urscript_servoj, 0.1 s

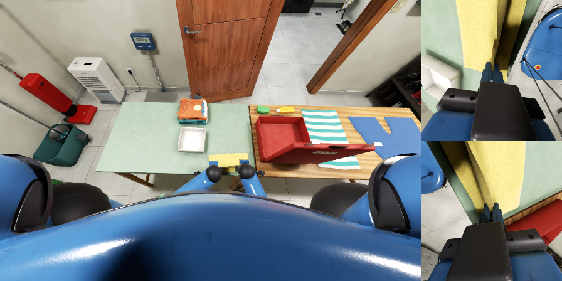R joints -17 -27 113 -16 -65 -68, 345 -194 848, 41 -14 -90, 91 0 41, 9. L joints -54 -11 102 -18 -76 -34, 335 -20 848, 39 -3 -92, -92 0 -39, 6. Torso joints 787. Base. Head 0 63. Camera 93 0 1692, 45 0 -89, 0 -100 0
servoj([-0.2882, -0.4712, 1.9659, -0.2752, -1.1409, -1.1818]) # right
rq_move(231) # right
servoj([-0.9378, -0.1960, 1.7748, -0.3143, -1.3184, -0.5974]) # left
rq_move(240) # left
set_torso([0.787])
set_base([0.000, 0.000, 0.0000])
set_head([-0.0015, 1.1010])

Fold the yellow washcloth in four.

servoj([-0.3315, -0.5368, 1.9649, -0.3696, -0.9731, -1.0612]) # right
rq_move(237) # right
servoj([-1.0141, -0.2359, 1.7765, -0.4466, -1.2463, -0.4861]) # left
rq_move(199) # left
set_base([0.000, 0.000, -0.0002])
set_head([0.0002, 1.1008])
